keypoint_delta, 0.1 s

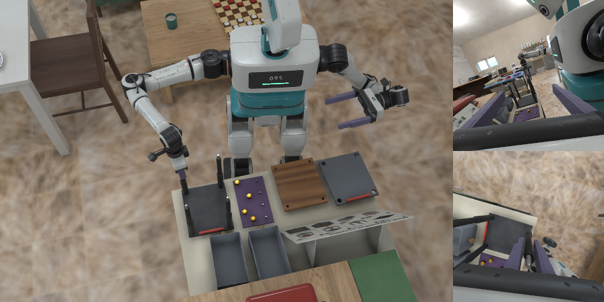R -223 1631 895, 3 100 1, -34 0 94, 27. L 364 1486 1059, -97 7 -23, -22 19 96, 128. Base. Camera 1819, -3 85 52, 100 3 0

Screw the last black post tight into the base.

R500500499517500515481500491 L500500500499500500500500500
